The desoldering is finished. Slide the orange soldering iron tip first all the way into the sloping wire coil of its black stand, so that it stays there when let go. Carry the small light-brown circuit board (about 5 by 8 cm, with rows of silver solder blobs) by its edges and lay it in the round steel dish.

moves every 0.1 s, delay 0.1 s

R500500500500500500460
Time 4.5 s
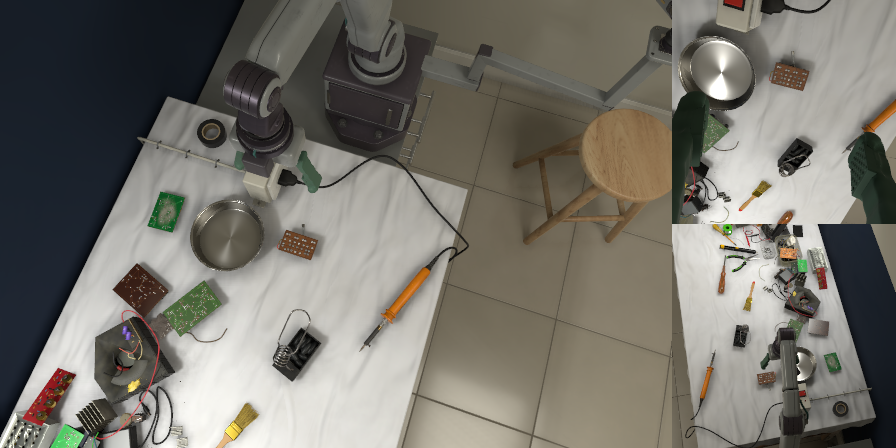C574 R483663315500600499595500469100

R509506496498501501460
R522516490496504502460
R532523486494505504467
R537526483493506505500
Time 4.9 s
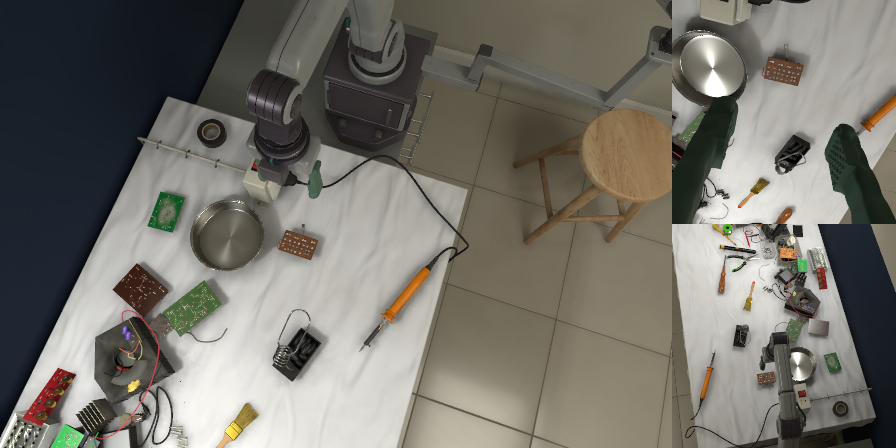C574 R489667312498600496594501465055

R540527482492507504500
R540528482491507504500
R539528483491506504500
R539528483492506504500
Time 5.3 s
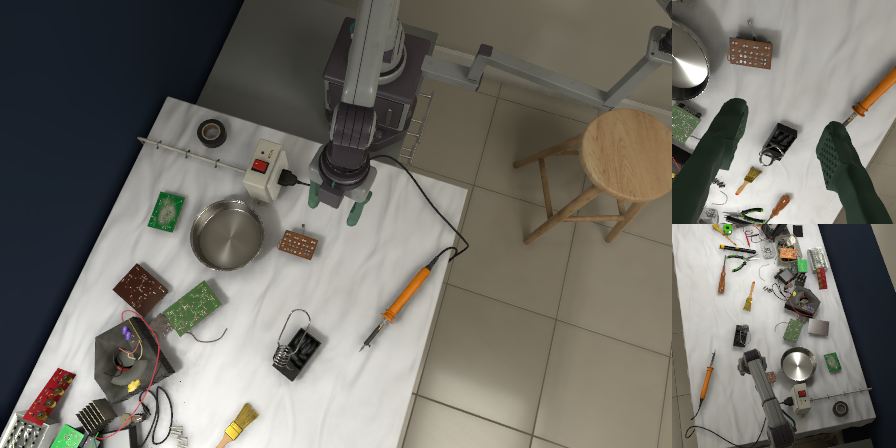C574 R507679305489598485590503456052

R539529482492507504500
R538529483492507504500
R538530483492506504500
R537532483492506504500
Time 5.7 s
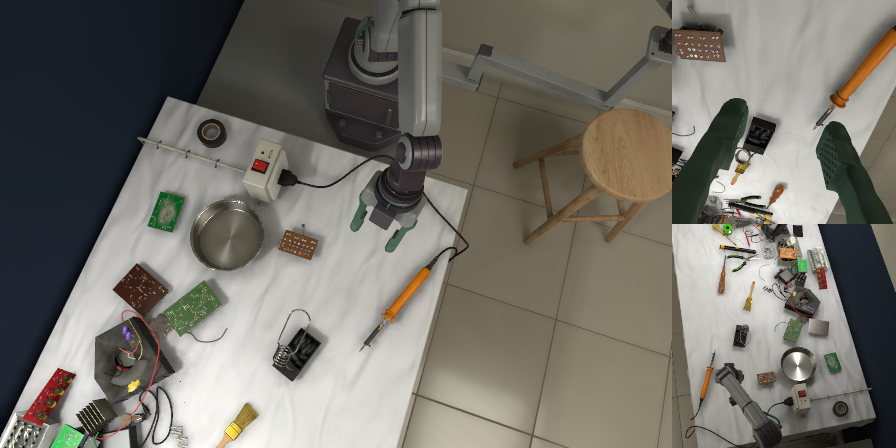C574 R525694297480594474584503446052

R535534484493506504500
R534535485493506503500
R531537486493506503500
R527539487493505503500
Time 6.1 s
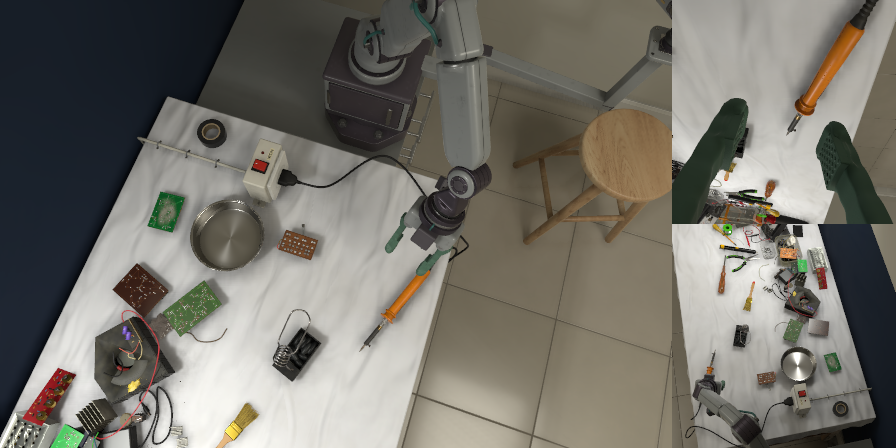C574 R539707291473590467579502439052

R522536490494504502500
R515530493496503501500
R508519496497502501500
R503508499
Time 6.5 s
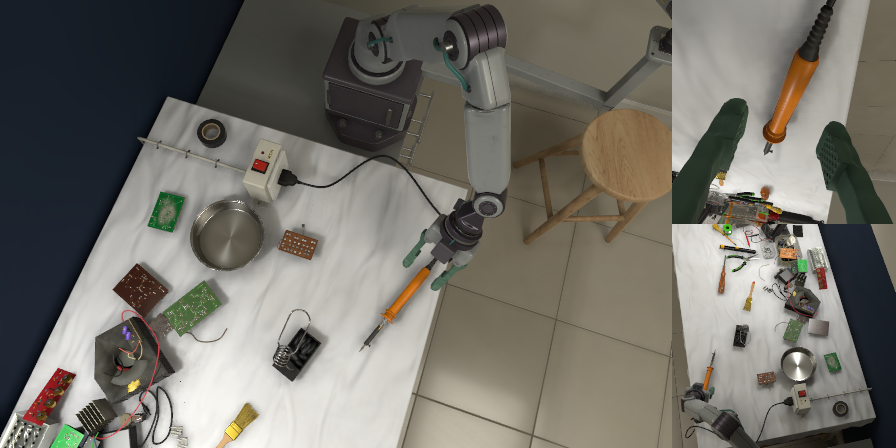C574 R547722287468587463576501435052

R501501500
hold
hold
hold
R501513500
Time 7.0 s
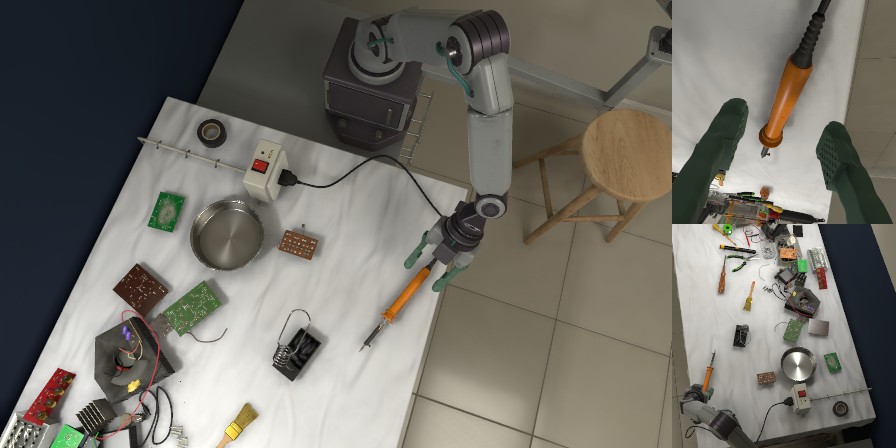C574 R548722287467586462576500435052

R503526500
R503526500501500500500
R502519500
R501510500
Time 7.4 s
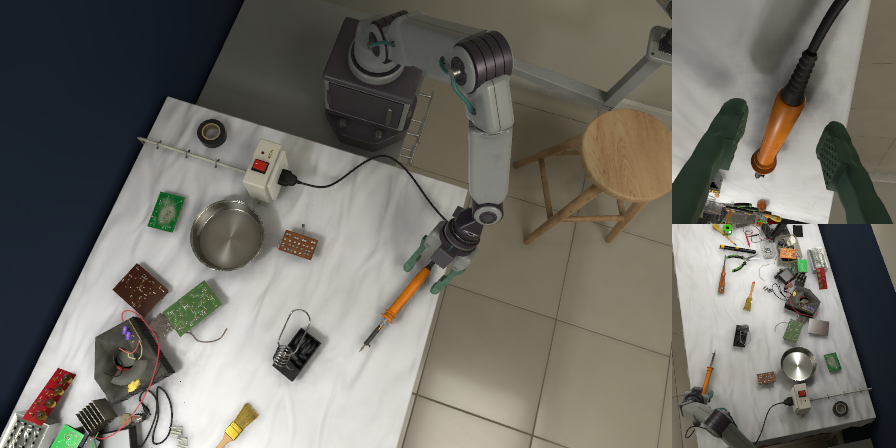C574 R548731287467587463576501435052

R500504500
hold
hold
R500499500500500499460
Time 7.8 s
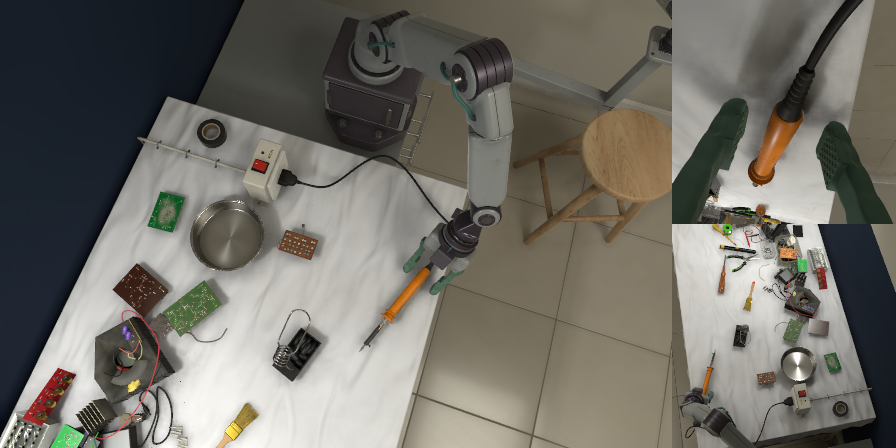C574 R548733287467587463576500435052

R500499500500500500460
R500500500500500500460
R500500500500500500463
R500500500
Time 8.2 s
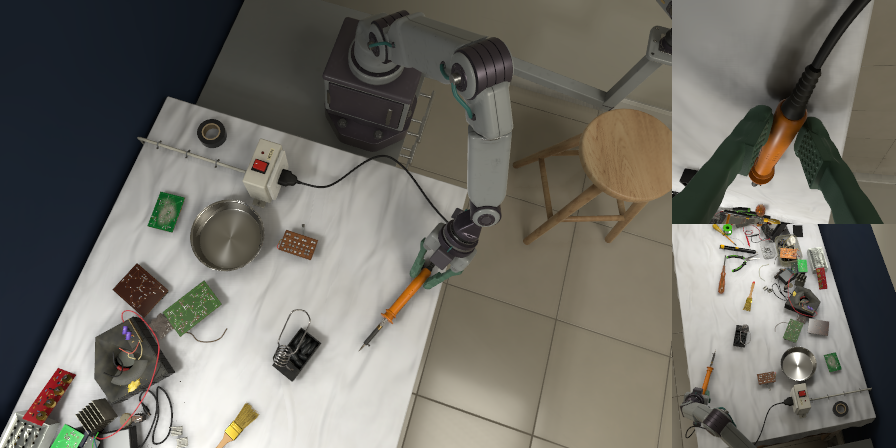C574 R549733287468587463576500435018

hold
hold
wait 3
R499497500
R496484501502499498500
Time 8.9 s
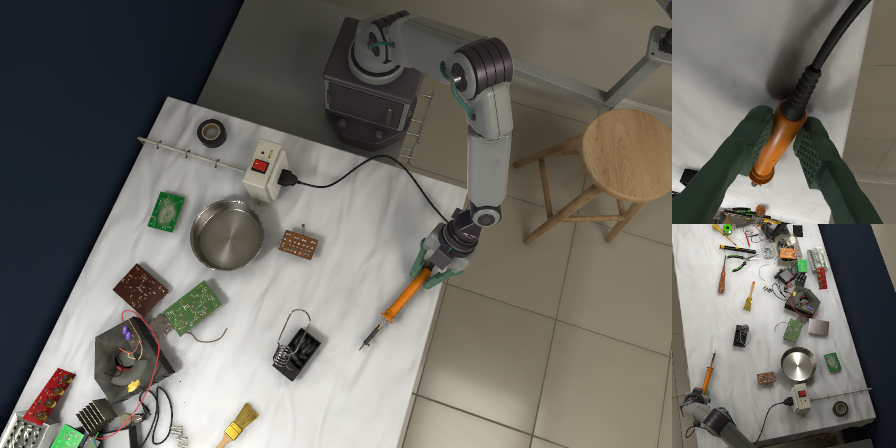C574 R549733287468587463576500435017

R492469502504499496500
R485462503506498494500
R477460503507498492500
R472461504508498491500
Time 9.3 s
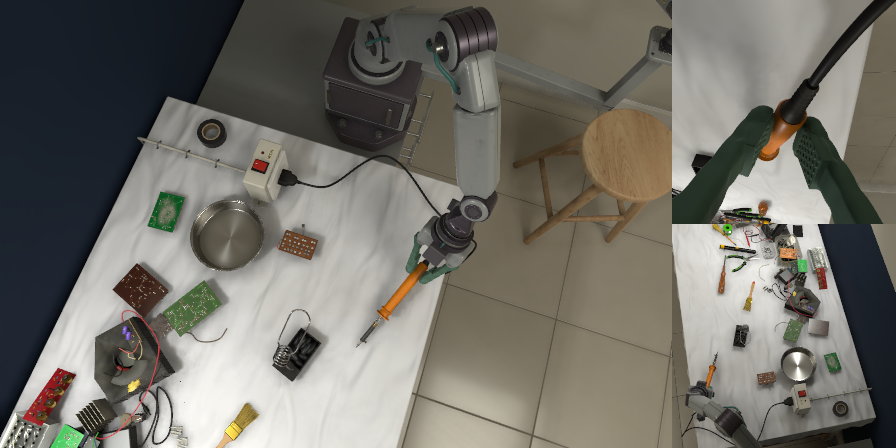C574 R542718288476592469577498436016

R470462505509497491500
R470463505509496491500
R470462505509496491500
R471463505509497492500
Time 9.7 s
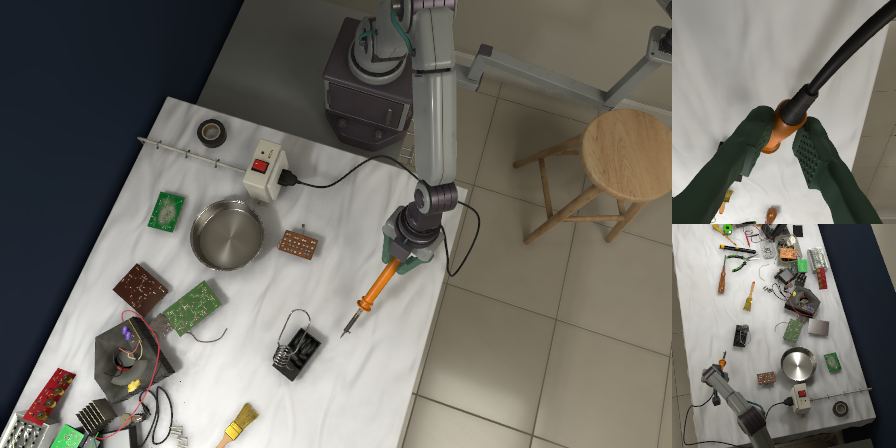C574 R530703290489597479579496439016

R470463504509497492500
R468464504509497491500
R468466504509497490500
R466471502510496490500
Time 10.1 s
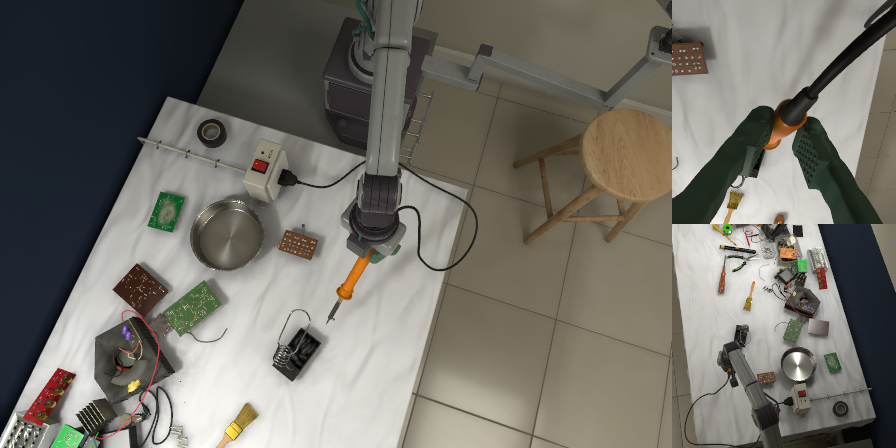C574 R517687292503600492581492442016

R466479499510496490500
R474496496507498493500
R484510495504499496500
R493510496
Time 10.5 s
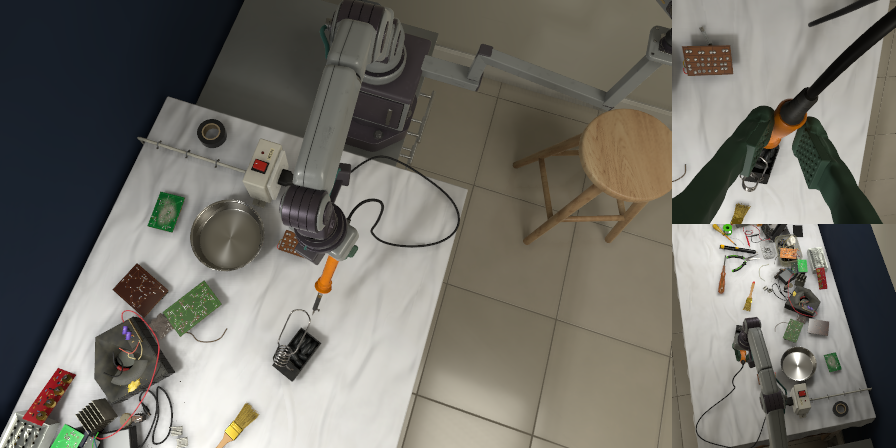C574 R504682290517598505582488445016

R498504498501500500500
hold
hold
hold
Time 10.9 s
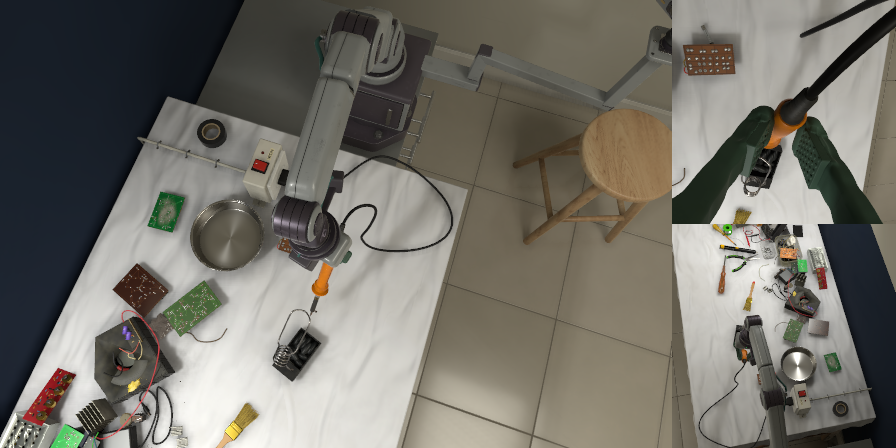C574 R504683290517598505582489445016

hold
hold
hold
R504492508498500501500
R508484516495500503500
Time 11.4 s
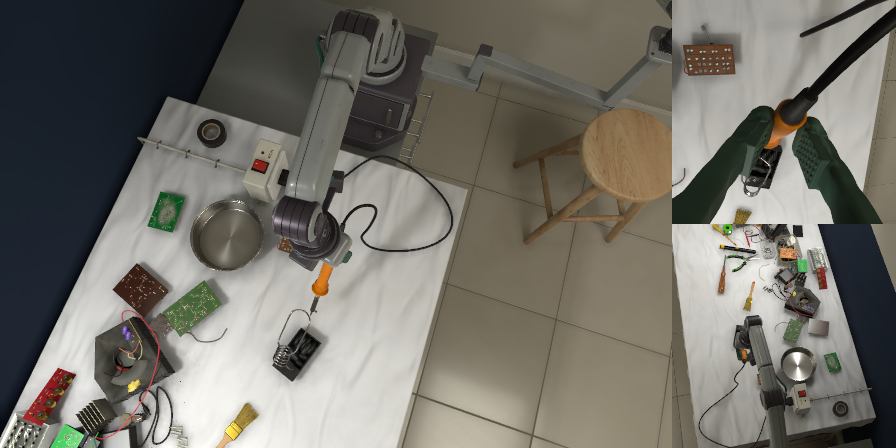C574 R504683290517598505582489445016

R510479519493501504500
R510479519493501505500
R507483512492500506500
R502490503491500506500
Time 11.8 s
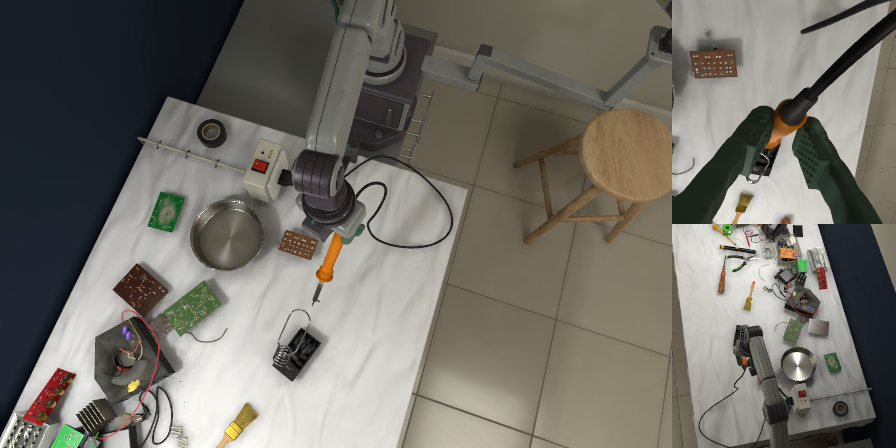C574 R508675297511599496583489445016

R496501493491501506500
R491511485492501505500
R488518480495500503500
R487521479497500502500
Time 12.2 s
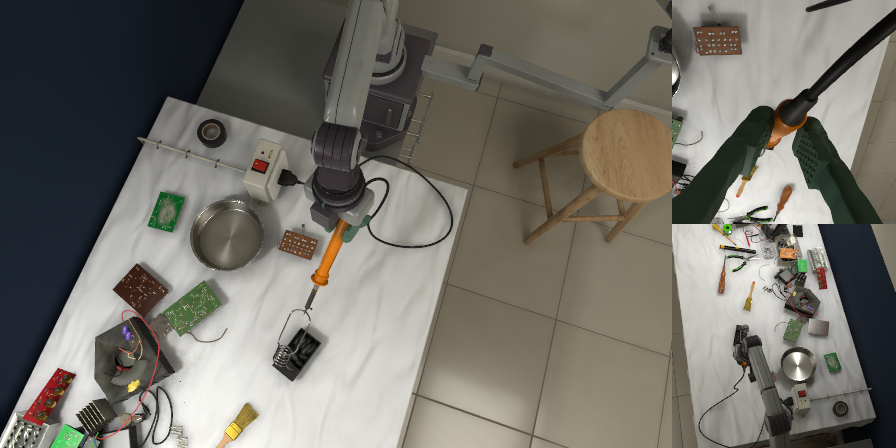C574 R506675295502599483583489446016

R489519482
R491515486498500501500
R495508492
R499503497
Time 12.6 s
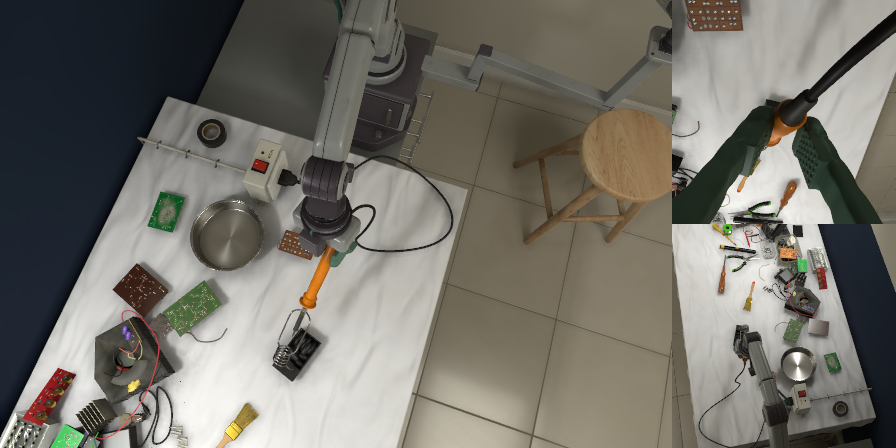C574 R501684287500598480583488446016

hold
hold
R495507495498500501500
R491514490497501502500
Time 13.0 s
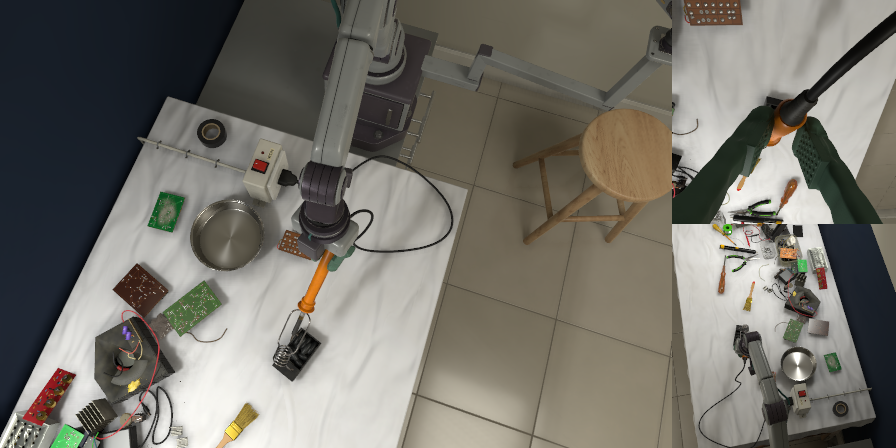C574 R501685286500598478583488446016

R490517487498501502500
R491516485
R491516484499500501500
R491517484498500501500
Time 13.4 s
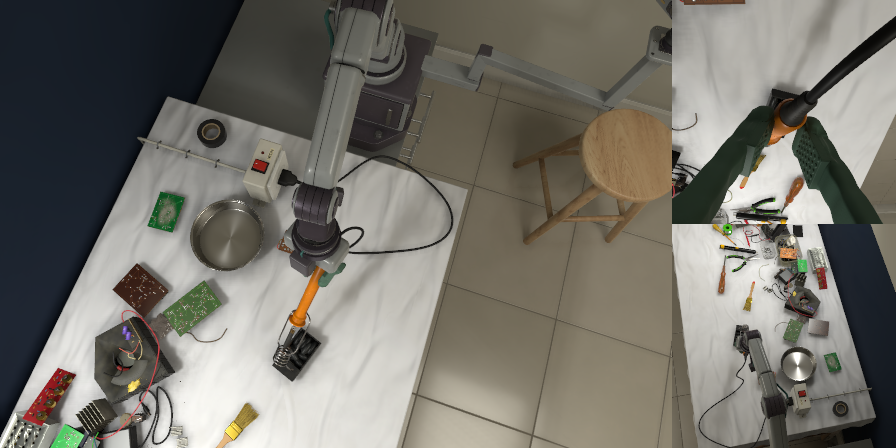C574 R497691280498597477583489446016

R492517484
R493516485498500501500
R494513488498500501500
R496510491498500501500
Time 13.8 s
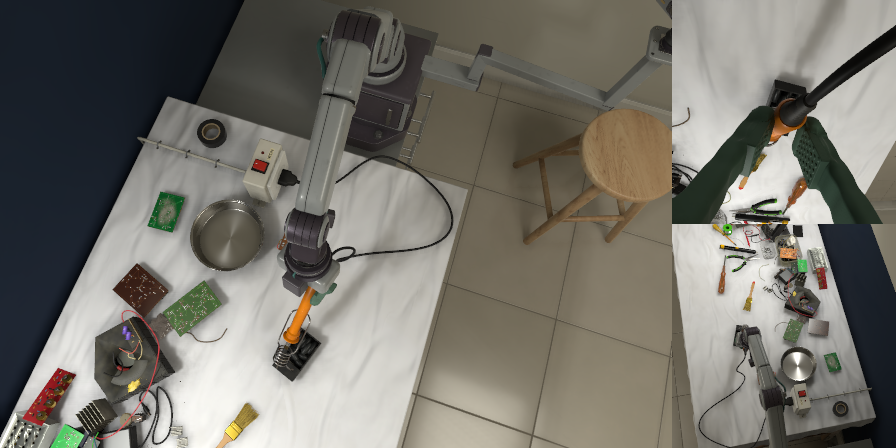C574 R493699273496597474583489446016

R497508493
R498505495
R499503498
hold
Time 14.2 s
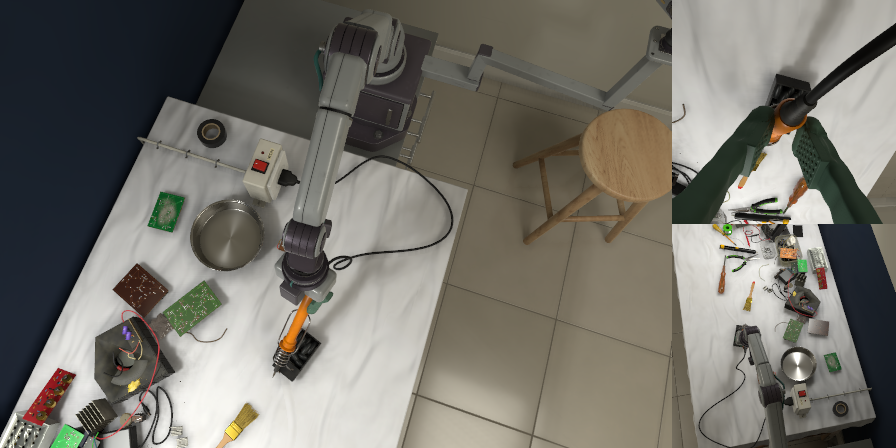C574 R492702271496596473583489446015

hold
hold
R500500500500500500540
R500500500500500500540
R500500500500500500540
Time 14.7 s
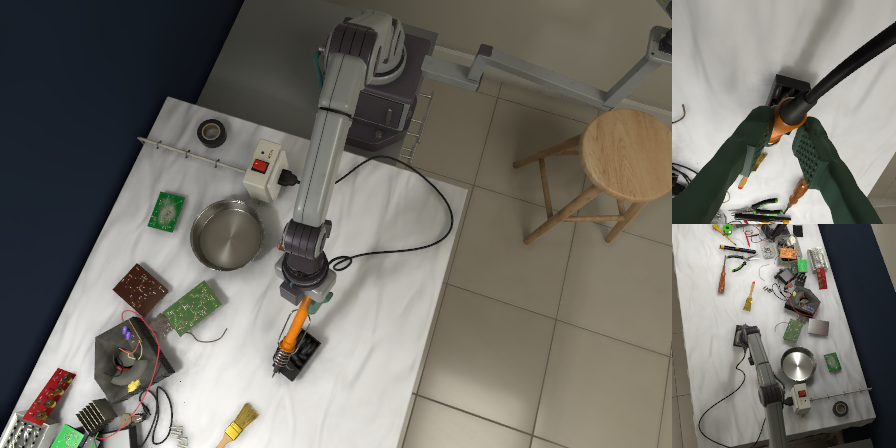C574 R492702271496596473583489446027

R500500500500500500532
hold
hold
hold
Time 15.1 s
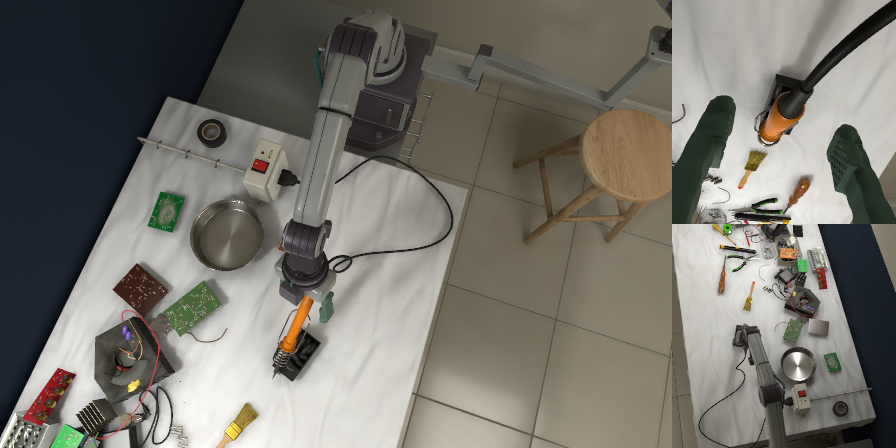C574 R492702271496596473583489446068

hold
R497491499500502499500
R491474496501507498500
R486471498502512497500
R484484507503515497500
R484497515504518496500
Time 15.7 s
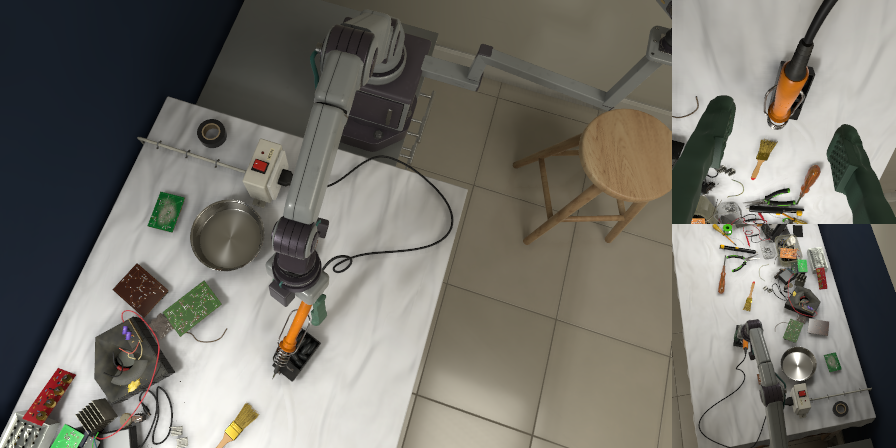C574 R489694270496597475578487438068

R485504519504519495500
R487507520503519495500
R489509521503518496500
R490510521504518496500
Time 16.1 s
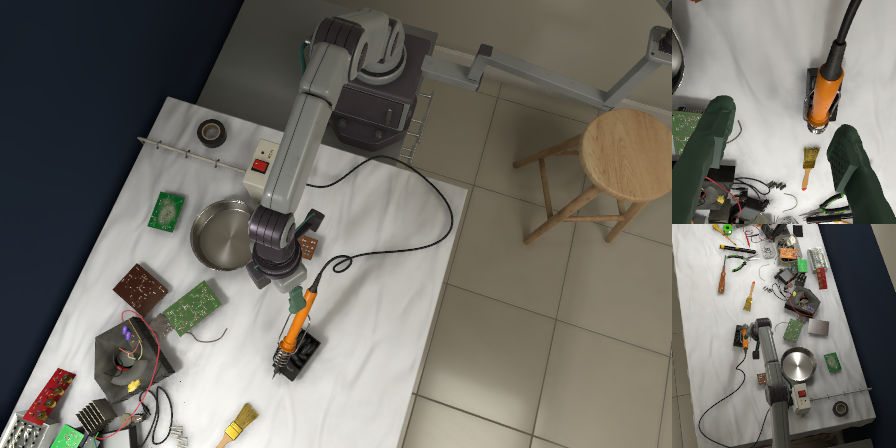C574 R482695279497598482554486417068

R492510522504519496500
R495512522504519495500
R497514521504518495500
R500517520504518496500
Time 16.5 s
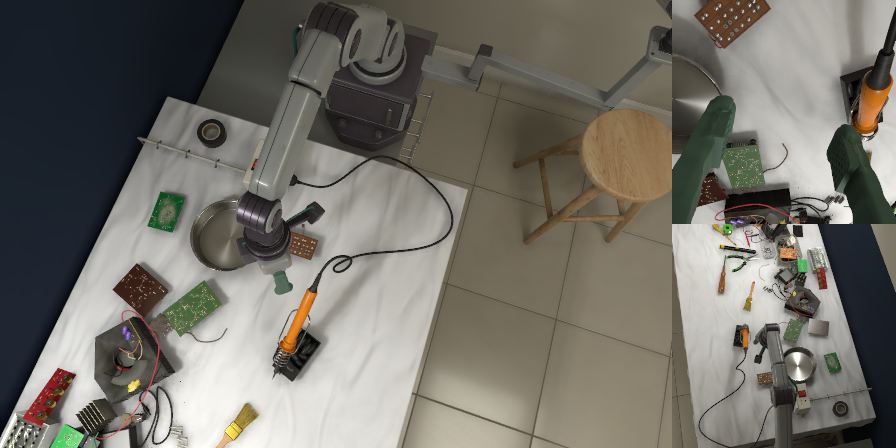C574 R479699287499599487531488406068

R503520519504518496500
R506523517503519495500
R509525516503519495500
R510526516504518496500
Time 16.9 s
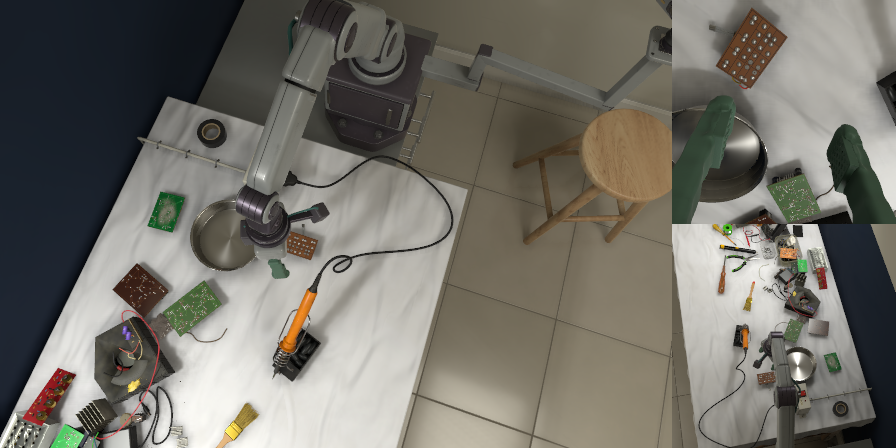C574 R480707295503600492503492400068

R510527515504518496500
R509524513503516496500
R507519511502513496500
R505512508502509498500
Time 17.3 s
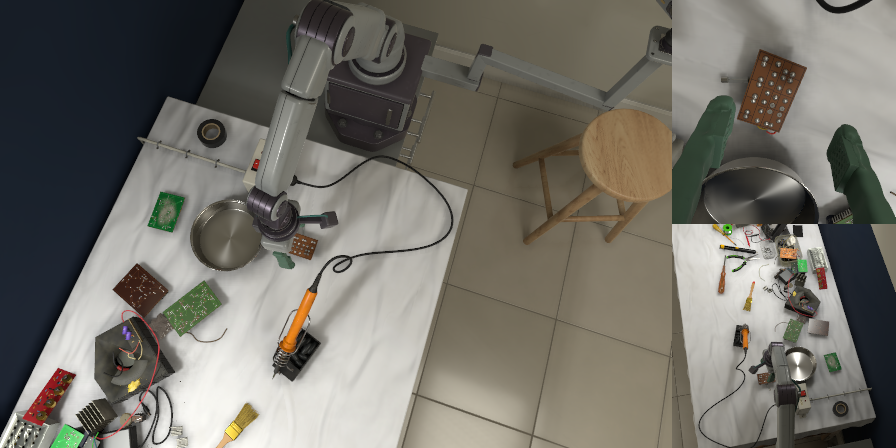C574 R485720302508600496474498403068

R503505504501504499500
R501501501
hold
hold
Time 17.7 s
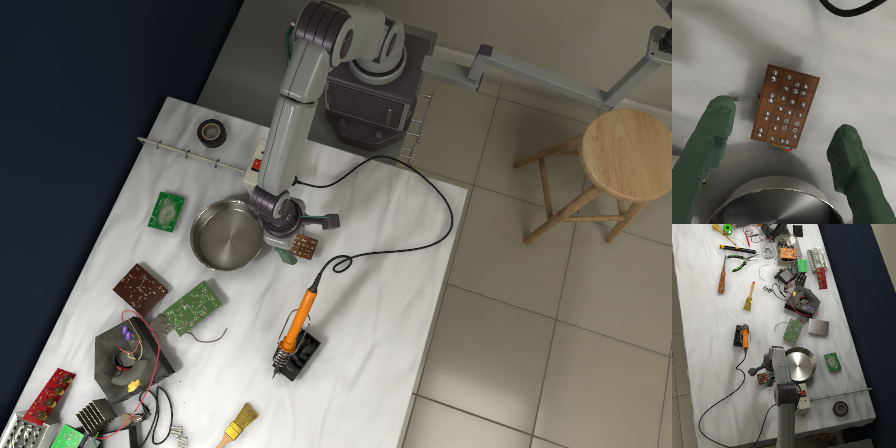C574 R486722304510599496469500405068

R500513498
R500526497
R501526498
R501519499500500500500
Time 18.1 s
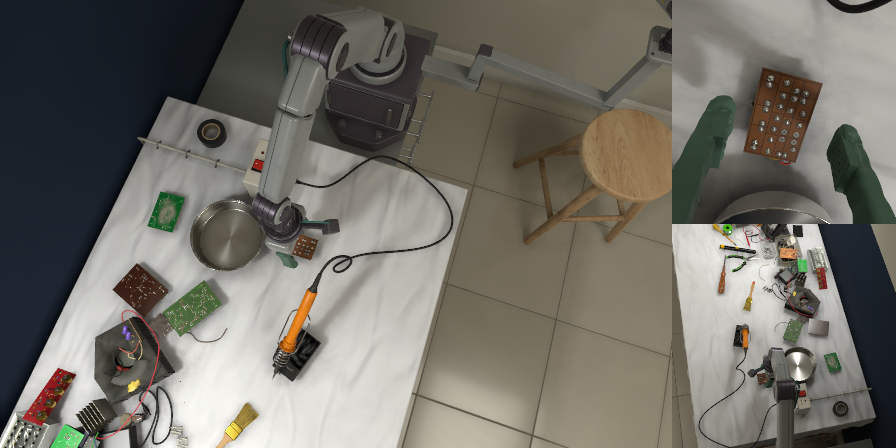C574 R486730303510599497469500405068

R501510500
hold
hold
hold
R500500500500500500472
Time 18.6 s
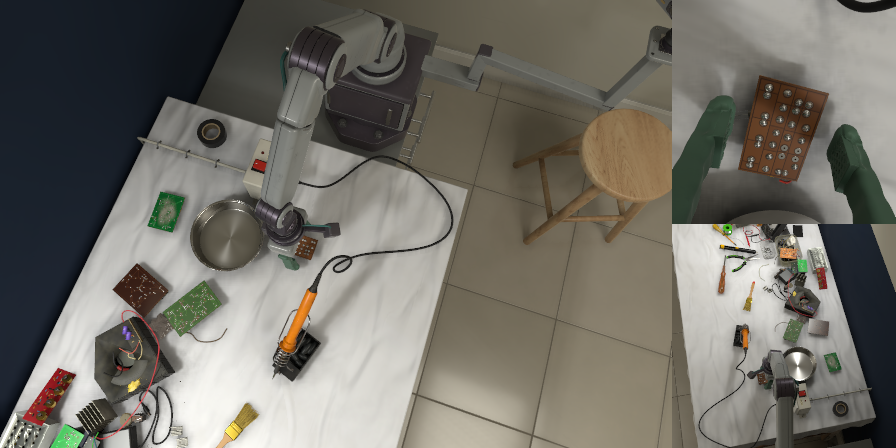C574 R486733303510599497469500405068

hold
hold
hold
R500500500500501500494
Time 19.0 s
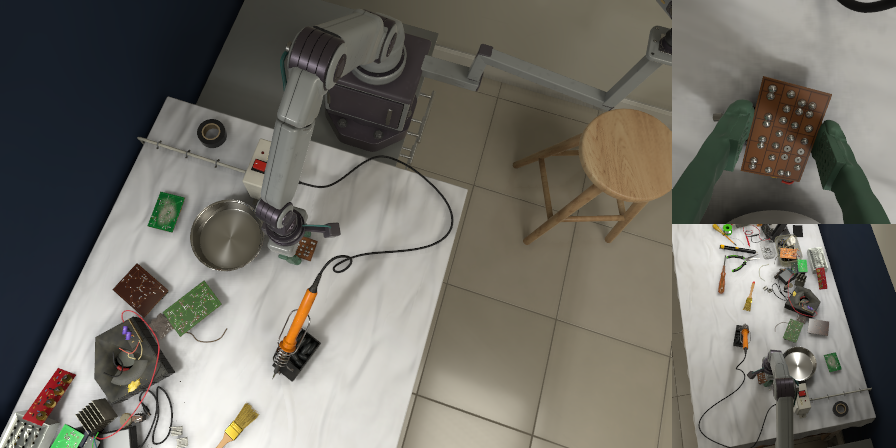C574 R486733303510599497469500405044

hold
R500500500500500500500
hold
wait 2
R498491505
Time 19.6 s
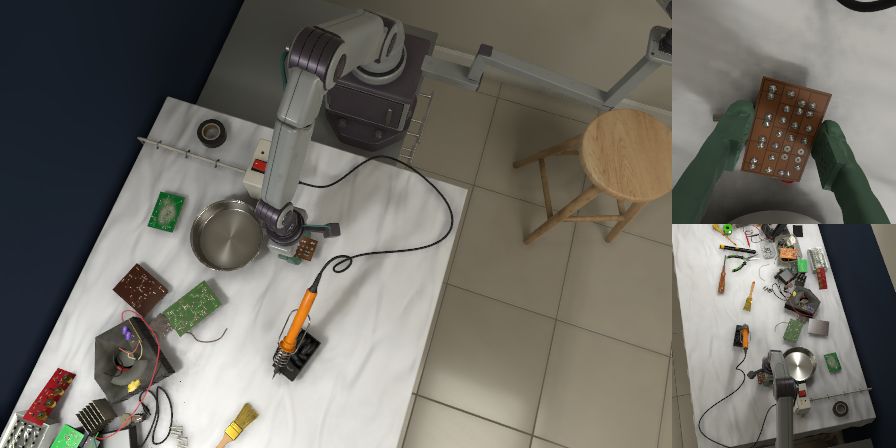C574 R486733303510599497468500405044

R495476516
R488465521
R478463519
R466472510
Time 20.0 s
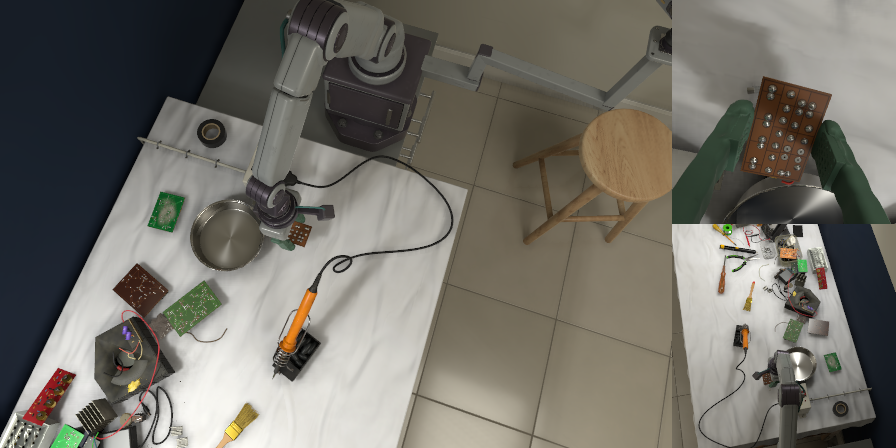C574 R481720310510599496468499405044

R454487496
R447498489501500500500
R446501491
R454504495
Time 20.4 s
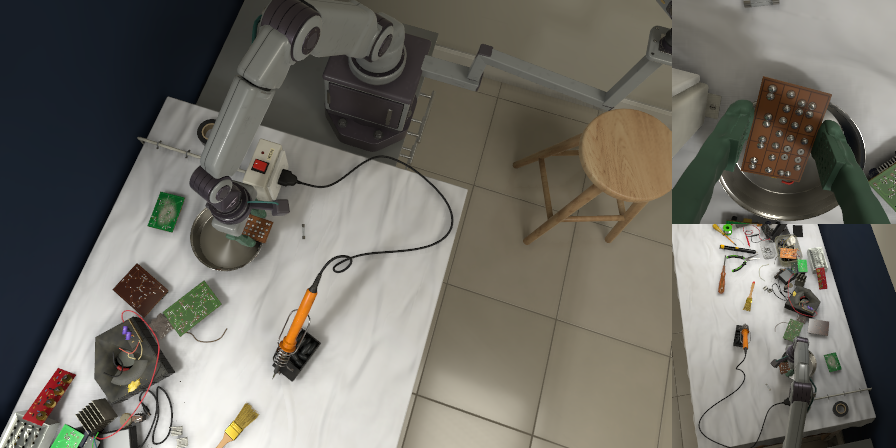C574 R462716308511599497469501405044

R466510497
R481510499
R492506500
hold
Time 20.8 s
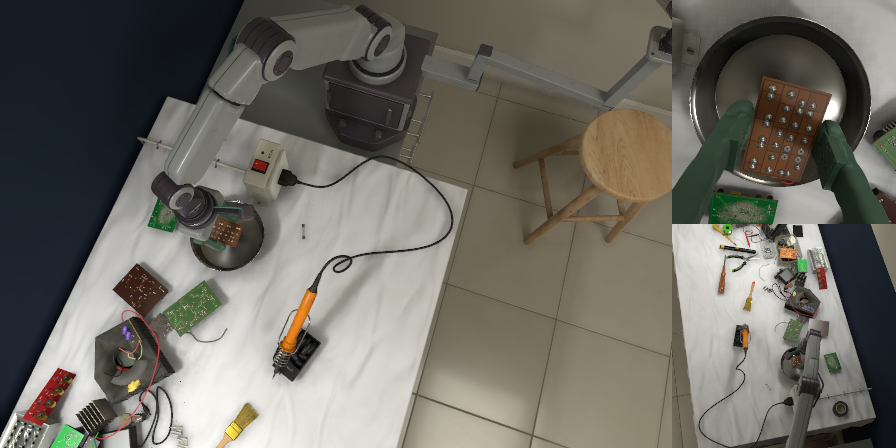C574 R450719307510599497469500405044

hold
hold
R500510499
R500519499
R500520500
